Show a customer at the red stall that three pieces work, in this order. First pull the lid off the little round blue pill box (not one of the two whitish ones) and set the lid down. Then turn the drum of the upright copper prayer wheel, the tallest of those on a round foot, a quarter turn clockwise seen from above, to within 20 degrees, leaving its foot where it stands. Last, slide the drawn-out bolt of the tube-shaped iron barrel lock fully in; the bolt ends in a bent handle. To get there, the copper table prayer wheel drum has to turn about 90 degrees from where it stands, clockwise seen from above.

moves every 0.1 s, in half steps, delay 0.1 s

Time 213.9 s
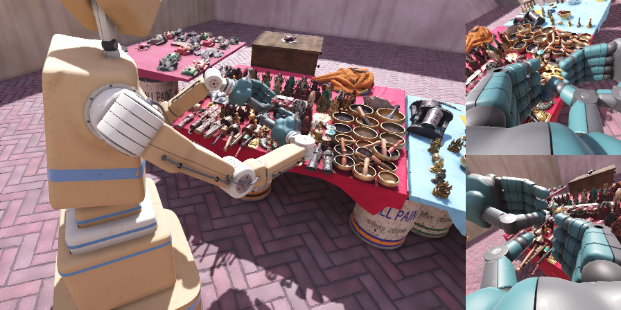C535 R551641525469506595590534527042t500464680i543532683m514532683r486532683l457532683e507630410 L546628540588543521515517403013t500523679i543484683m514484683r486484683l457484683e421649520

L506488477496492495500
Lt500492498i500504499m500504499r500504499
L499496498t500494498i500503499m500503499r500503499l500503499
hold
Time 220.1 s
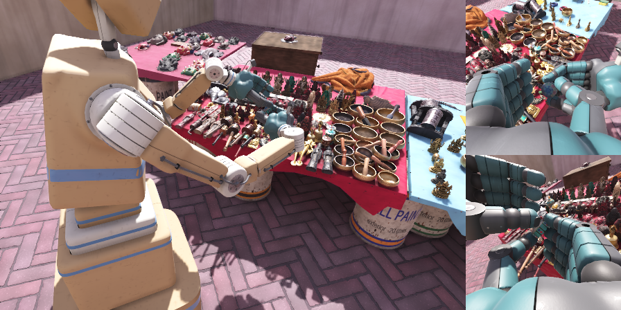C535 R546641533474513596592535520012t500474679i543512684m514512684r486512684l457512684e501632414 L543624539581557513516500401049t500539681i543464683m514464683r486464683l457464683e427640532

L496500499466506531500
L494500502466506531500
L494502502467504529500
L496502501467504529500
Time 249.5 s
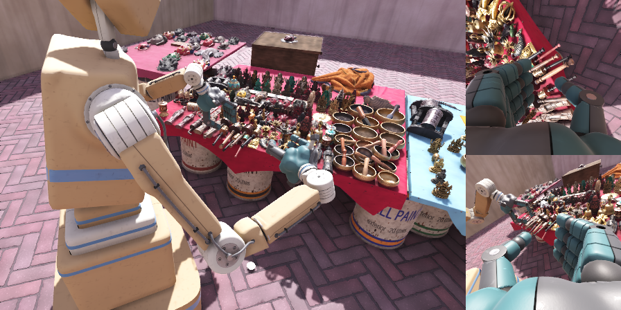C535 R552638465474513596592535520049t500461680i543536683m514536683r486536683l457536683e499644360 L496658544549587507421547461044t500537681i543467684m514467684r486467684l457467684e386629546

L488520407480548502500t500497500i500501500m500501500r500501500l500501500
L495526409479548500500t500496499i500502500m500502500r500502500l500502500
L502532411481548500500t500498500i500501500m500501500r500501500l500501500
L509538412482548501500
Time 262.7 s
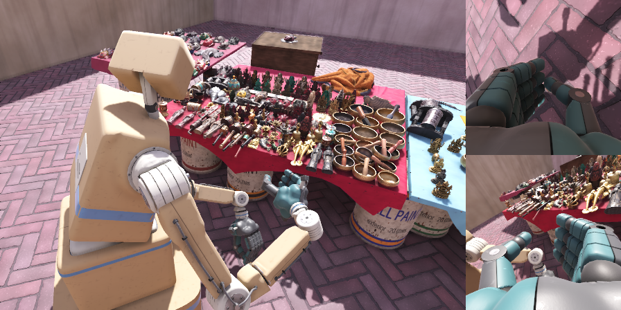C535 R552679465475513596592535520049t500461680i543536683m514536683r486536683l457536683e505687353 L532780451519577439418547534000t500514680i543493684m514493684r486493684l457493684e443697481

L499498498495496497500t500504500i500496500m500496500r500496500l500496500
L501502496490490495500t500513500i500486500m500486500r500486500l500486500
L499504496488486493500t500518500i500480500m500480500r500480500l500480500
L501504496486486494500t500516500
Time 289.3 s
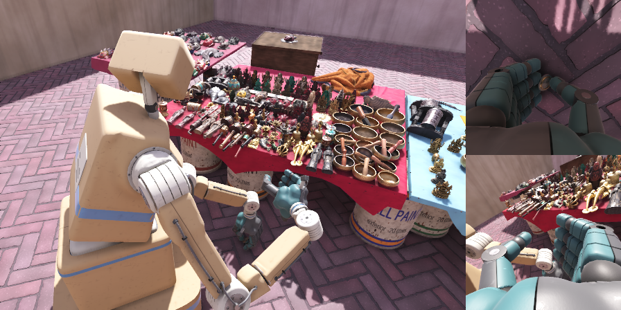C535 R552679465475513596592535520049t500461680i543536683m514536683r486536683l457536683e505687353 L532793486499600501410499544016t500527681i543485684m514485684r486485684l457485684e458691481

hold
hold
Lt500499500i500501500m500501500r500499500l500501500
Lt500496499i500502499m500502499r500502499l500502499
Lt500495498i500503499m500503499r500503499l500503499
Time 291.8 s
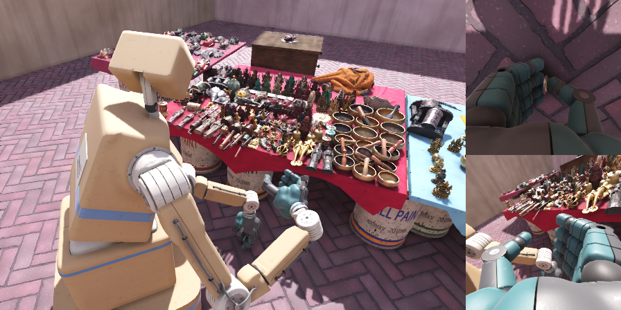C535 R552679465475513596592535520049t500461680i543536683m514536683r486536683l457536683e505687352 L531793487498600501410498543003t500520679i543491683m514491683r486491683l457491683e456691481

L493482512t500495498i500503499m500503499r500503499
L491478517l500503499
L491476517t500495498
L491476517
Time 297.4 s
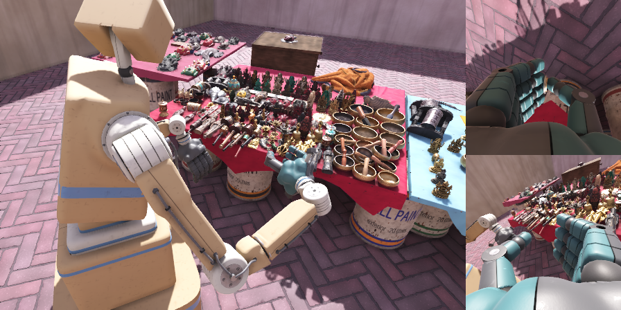C535 R552648465475513596592534520049t500461680i543536683m514536683r486536683l457536683e502658357 L473709516537592491439532573001t500519679i543492683m514492683r486492683l457492683e368663504

R498460499e495456512 L500458500e510468491
R498458499e497454511 L498458499e510466491
R499456498e497454511 L498458499e508466491
R499462498e497454511 L498460499e510466491
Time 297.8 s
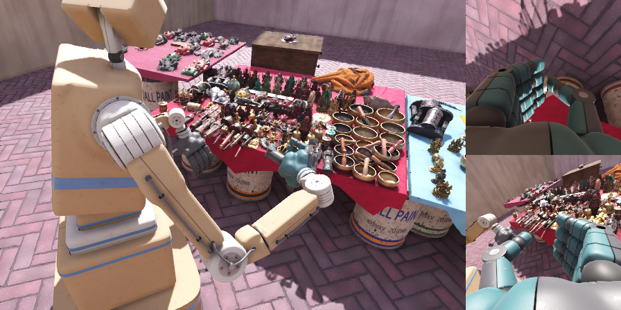C535 R552640465475513596592534520049t500461680i543536683m514536683r486536683l457536683e501648359 L473701516537592491439532573001t500519679i543492683m514492683r486492683l457492683e369655502

R498470499498500501500e493456512 L498468499501500502500e510466486
R498482501e495466512 L496480499e509476487
L498492499
L498498499
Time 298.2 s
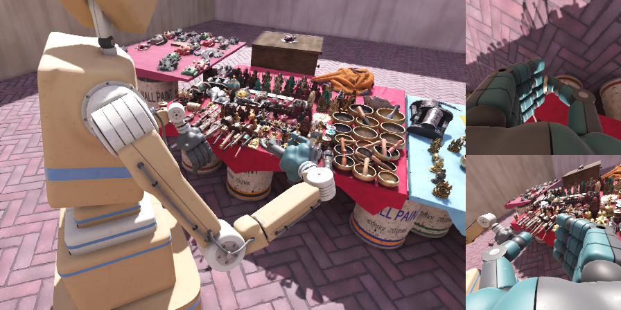C535 R552636465474513596592534520049t500461680i543536683m514536683r486536683l457536683e499642360 L472697516536593491439531573001t500519679i543492683m514492683r486492683l457492683e369650499

hold
hold
hold
L496476507502506501500
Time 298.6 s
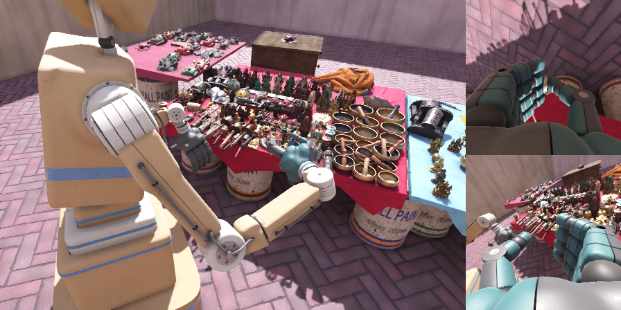C535 R552636465475513596592534520049t500461680i543536683m514536683r486536683l457536683e499642360 L472697515536593491439531573001t500519679i543492683m514492683r486492683l457492683e369650499

R499496498 L491456519505512503500
L483432532509518503500
L474418539511522507500
L466414546513522515500
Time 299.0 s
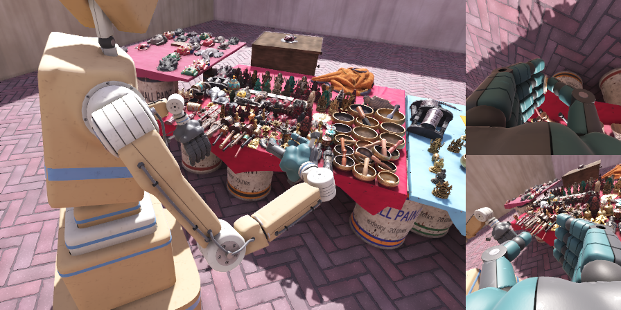C535 R552636465475513596592534520049t500461680i543536683m514536683r486536683l457536683e499642360 L469684522532594492447525581001t500519679i543492683m514492683r486492683l457492683e367643518

L458420553515520521500
L454428562516518524500
L450434570516512526500
L452442575515504527500
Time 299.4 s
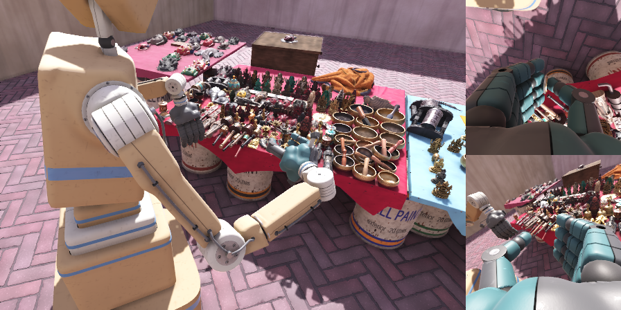C535 R552636465475513596592534520049t500461680i543536683m514536683r486536683l457536683e499642360 L459670534516599500455507589001t500519679i543492683m514492683r486492683l457492683e368621545

L454448583513496528500
L460454588510488526500
L464456588510482524500
L469456591508476520500
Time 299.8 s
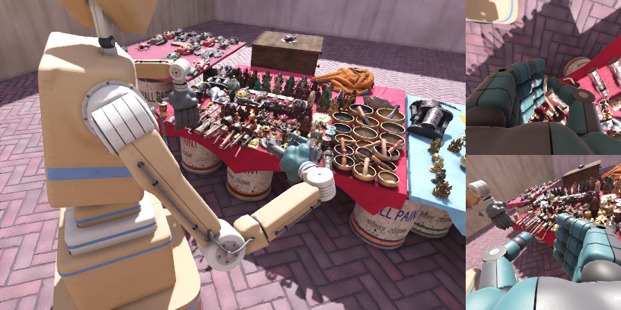C535 R552636465475513596592534520049t500461680i543536683m514536683r486536683l457536683e499642360 L450660553496600508449491585001t500519679i543492683m514492683r486492683l457492683e371597560

L472460592507470517500
L475464589504466513500
L480468586503464510500
L483472581503462503500
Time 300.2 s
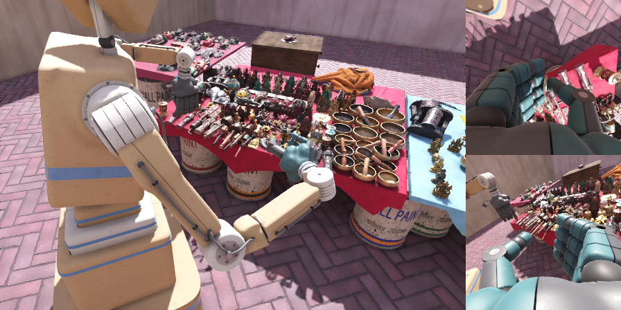C535 R552636465475513596592534520049t500461680i543536683m514536683r486536683l457536683e499642360 L445653573484598508431483570001t500519679i543492683m514492683r486492683l457492683e373582565

L485478576502462499500
L486482571501464498500
L488484569501464496500
L487486567502462493500
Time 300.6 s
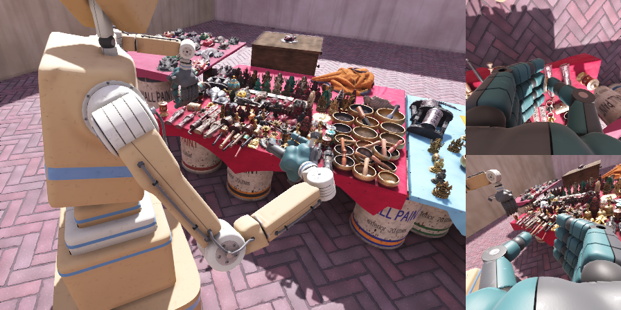C535 R552636465475514596592534520049t500461680i543536683m514536683r486536683l457536683e499642360 L443650589484599503414484548001t500519679i543492683m514492683r486492683l457492683e373574566

L486490563501464491500
L485494561501464491500
L487496560501464489500
L485498561502464487500
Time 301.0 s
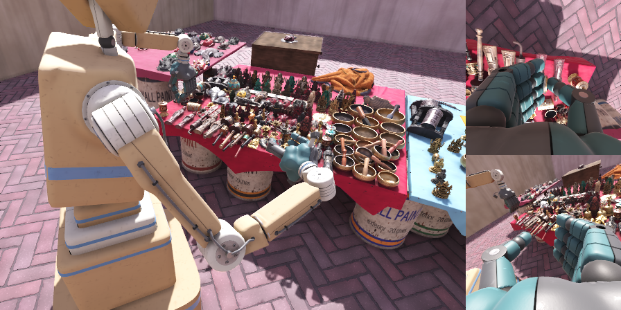C535 R552636465475514596592534520049t500461680i543536683m514536683r486536683l457536683e499642360 L441649603490600498403491522001t500519679i543492683m514492683r486492683l457492683e373572566

L483498560504466486500
L481500560504466486500
L480502558504466486500
L476504558504466486500
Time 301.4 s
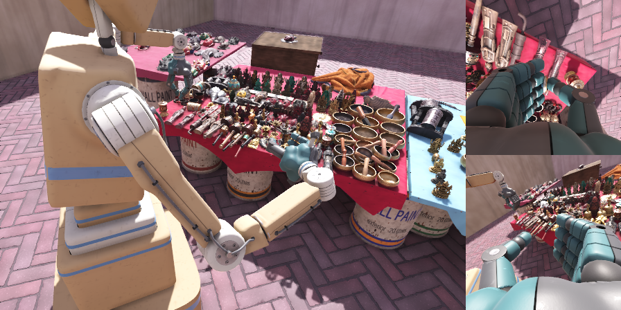C535 R552636465475514596592534520049t500461680i543536683m514536683r486536683l457536683e499642360 L438650616501600498400501496001t500519679i543492683m514492683r486492683l457492683e372570566

L474504558506466486500
L471506561506466486500
L467508562508466485500
L459510565511470482500
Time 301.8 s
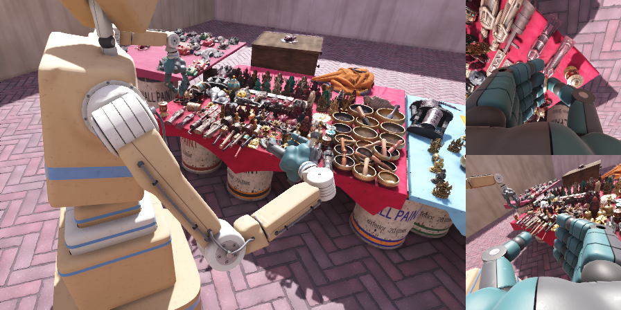C535 R552636465475514596592534520049t500461680i543536683m514536683r486536683l457536683e499642360 L432653630512599503405512471001t500519679i543492683m514492683r486492683l457492683e371571565

L450510570516472483500
L442510570520476483500
L440514564521482485500
L440512562521484487500
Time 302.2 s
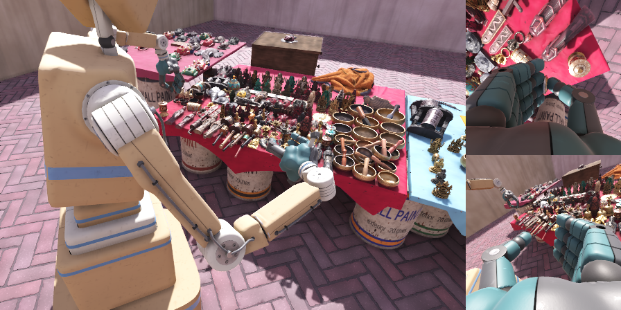C535 R552636465475513596592534520049t500461680i543536683m514536683r486536683l457536683e499642360 L421656646522596518414528457001t500519679i543492683m514492683r486492683l457492683e367570564

L445512559521484487500
L455508545517488488500
L468506531512492492500
L483500514
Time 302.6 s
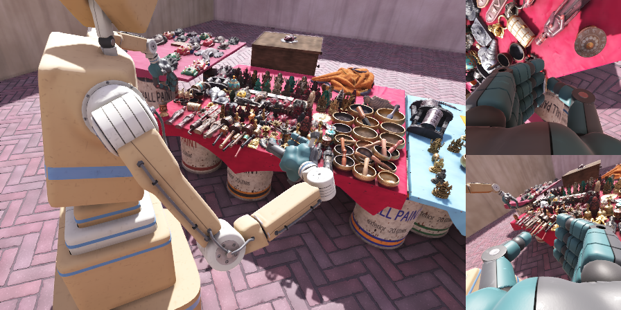C535 R552636465475514596592534520049t500461680i543536683m514536683r486536683l457536683e499642360 L412659657528591531421540453001t500519679i543492683m514492683r486492683l457492683e364574563

L494496502504498499500
hold
hold
L503510495
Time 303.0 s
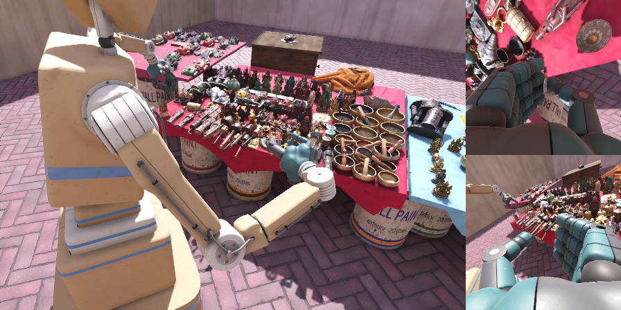C535 R552636465474514596592534520049t500461680i543536683m514536683r486536683l457536683e499642360 L411659658528590532422541453001t500519679i543492683m514492683r486492683l457492683e364574562

L505528494498500501500
L506542494
L506546494499502498500
L506546494499502498500
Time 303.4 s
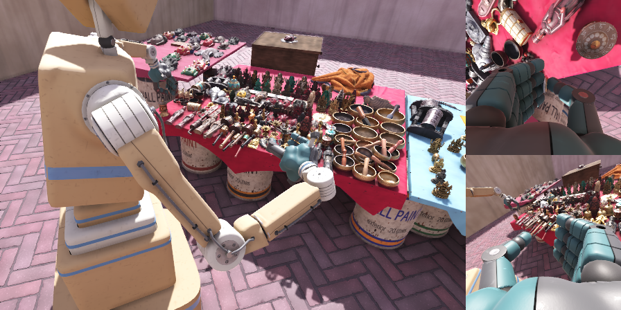C535 R552636465475514596592534520049t500461680i543536683m514536683r486536683l457536683e499642360 L413668658529591531422541453001t500519679i543492683m514492683r486492683l457492683e366584562

L505544494
L505536494500500500500
L501528496
L499524498500500500500
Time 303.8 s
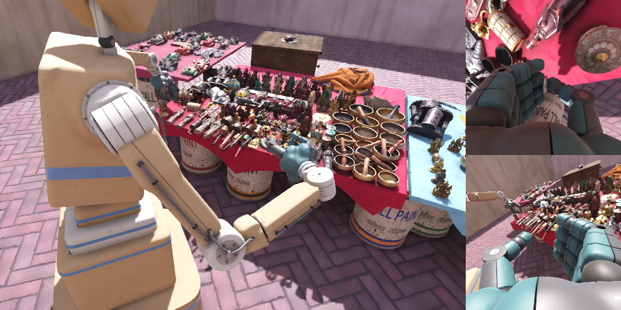C535 R552636465475514596592534520049t500461680i543536683m514536683r486536683l457536683e499642360 L414678658529591530421540453001t500519679i543492683m514492683r486492683l457492683e370592562

L499522498
L501520498
L499516496
L499508496
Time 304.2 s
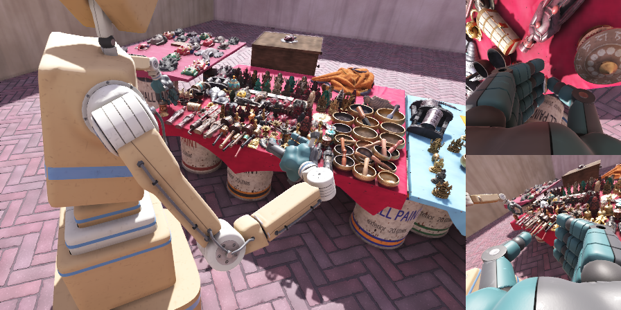C535 R552636465475514596592534520049t500461680i543536683m514536683r486536683l457536683e499642360 L414683658529591530421540453001t500519679i543492683m514492683r486492683l457492683e373597561

hold
hold
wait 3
L498492494
L498490494
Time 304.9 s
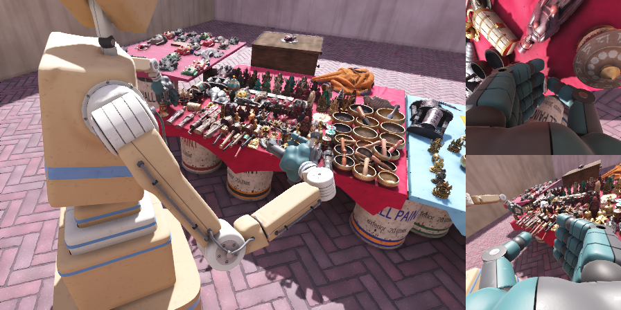C535 R552636465475514596592534520049t500461680i543536683m514536683r486536683l457536683e499642360 L414684658529591530421540453001t500519679i543492683m514492683r486492683l457492683e373597561

hold
hold
hold
L499500496
L499504496
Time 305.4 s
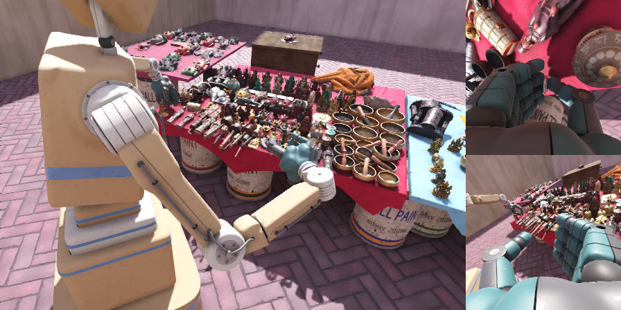C535 R552636465475514596592534520049t500461680i543536683m514536683r486536683l457536683e499642360 L414683657529591530421540453001t500519679i543492683m514492683r486492683l457492683e373597561

L499506496
L499506496
L499506496
L499504498
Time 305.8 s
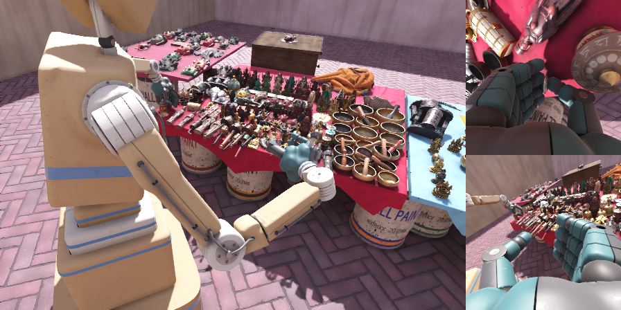C535 R552636465475514596592534520049t500461680i543536683m514536683r486536683l457536683e499642360 L414686657529591530421540453001t500519679i543492683m514492683r486492683l457492683e374599561

hold
hold
hold
L499496496t500497499i500501500m500501500r500501500l500501500
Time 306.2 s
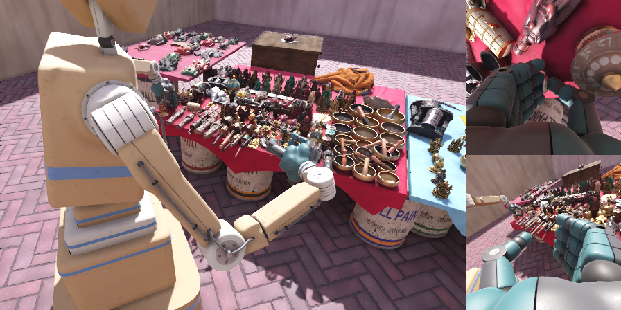C535 R552636465475514596592534520049t500461680i543536683m514536683r486536683l457536683e499642360 L414687657529591530421540453001t500519679i543492683m514492683r486492683l457492683e375599561

L499494496t500501500i500501500m500501500r500501500l500501500
L496492495i500499500m500499500r500499500l500499500
L496492493t500502500i500498500m500498500r500498500l500498500
L494492494t500502500i500497500m500497500r500497500l500497500
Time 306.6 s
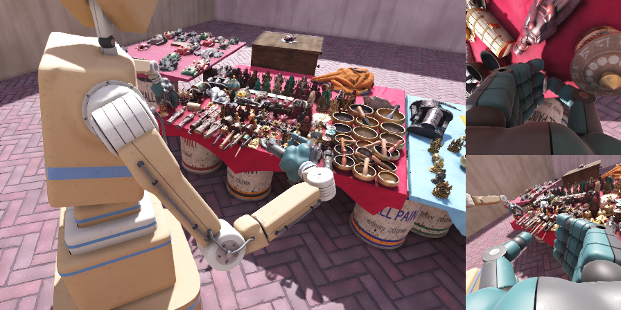C535 R552636465475514596592534520049t500461680i543536683m514536683r486536683l457536683e499642360 L414686657529591530421540453004t500520679i543490683m514490683r486490683l457490683e374599561

L492490494t500503500i500497500m500497500r500497500l500497500
L489490493t500510501i500487500m500487500r500487500l500487500
L491490492t500516501i500487500m500487500r500487500l500487500
L491492490t500513501i500486500m500486500r500486500l500486500
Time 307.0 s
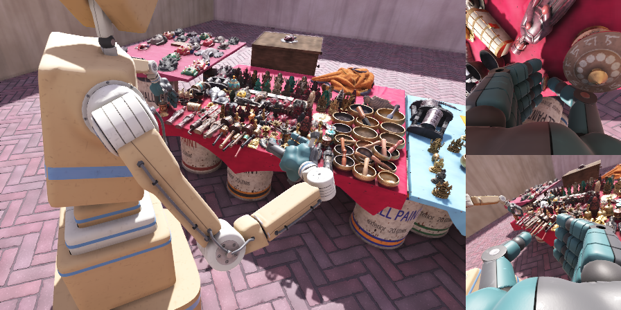C535 R552636465474513596592534520049t500461680i543536683m514536683r486536683l457536683e499642360 L412686656529591530421540453019t500526679i543481683m514481683r486481683l457481683e371597560

L489492491t500510501i500489500m500489500r500489500l500489500
L487496491t500508501
L487496491t500508501
L489496491t500508501
